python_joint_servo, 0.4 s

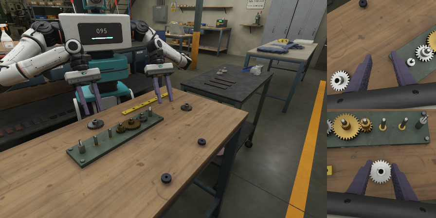R joints 56 40 -64 138 -133 104 72, 403 -128 79, 45 6 -89, 15 -99 1, 44. L joints 42 44 -46 133 -143 97 56, 472 177 89, 57 -7 -82, -11 -99 1, 44. Torso joints 379. Base. Camera 1112 -203 443, -76 44 -48, 49 87 2
right.servo_j([0.984, 0.701, -1.122, 2.402, -2.328, 1.809, 1.264])
right.gripper.move(0.044)
left.servo_j([0.735, 0.769, -0.809, 2.313, -2.493, 1.693, 0.972])
left.gripper.move(0.044)
torso.move(0.379)
base.move(0.000, 0.000, 0.000)

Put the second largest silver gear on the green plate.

right.servo_j([0.983, 0.704, -1.119, 2.401, -2.325, 1.806, 1.261])
left.servo_j([0.585, 1.027, -0.661, 2.389, -2.447, 1.613, 1.069])
